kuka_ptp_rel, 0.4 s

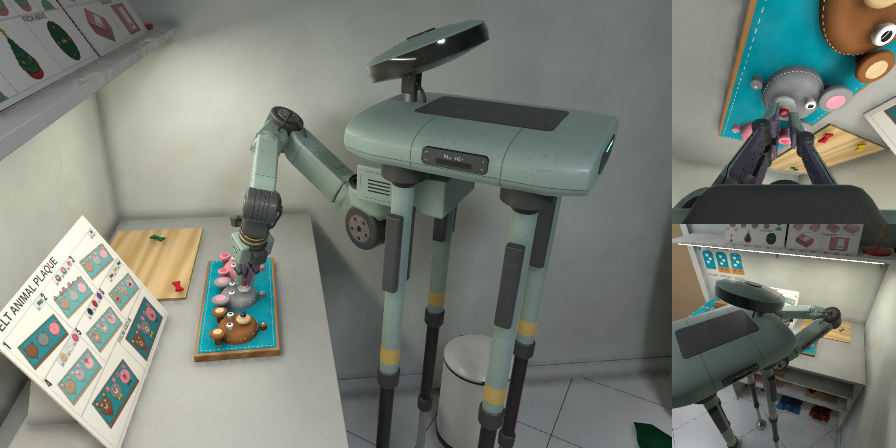R joints 17 116 -77 141 -78 98 146, 464 215 80, 40 -15 -91, 36 93 0, 12. Torso joints 602. Base. Camera -307 1060 752, 47 -77 -43, -85 -52 1

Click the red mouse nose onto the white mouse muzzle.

PTP_REL {A1 -0.03, A2 -0.08, A3 -0.21, A4 0.04, A5 -0.17, A6 -0.10, A7 0.02}
GRIP(26.5)
